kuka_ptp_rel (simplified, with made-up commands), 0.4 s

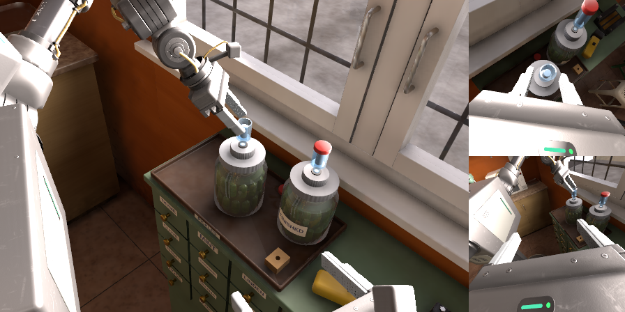R joints 69 68 -26 124 -53 51 -88, 380 -226 383, -7 94 -32, 100 7 0, 110. L joints 130 46 -108 133 -61 -7 -28, 512 203 263, 56 -29 -78, -46 -89 -1, 50. Torso joints 735. Camera 214 -415 803, 31 66 -69, 92 -39 5

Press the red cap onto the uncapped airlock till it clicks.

R: PTP_REL {A1 0.12, A2 -0.12, A3 -0.10, A4 -0.12, A5 -0.14, A6 -0.03, A7 -0.08}
L: PTP_REL {A1 3.90, A2 -6.28, A3 -1.05, A4 -11.81, A5 -6.23, A6 12.38, A7 3.17}
L: GRIP(66.4)
